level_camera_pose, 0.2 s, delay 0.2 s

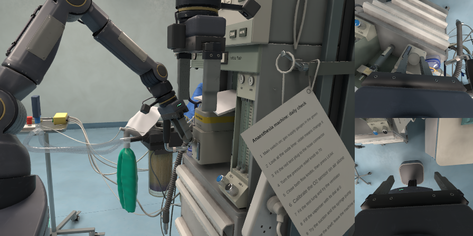R 30 59 441, 0 100 0, 29 0 -96, 110. L 33 243 867, 48 88 -2, -47 27 84, 32. Camera 360, 0 21 98, 100 -2 0
R508515360500600500529500404110 L508561467548588498453527584032

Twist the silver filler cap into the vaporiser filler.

L509561467545589505461514591000
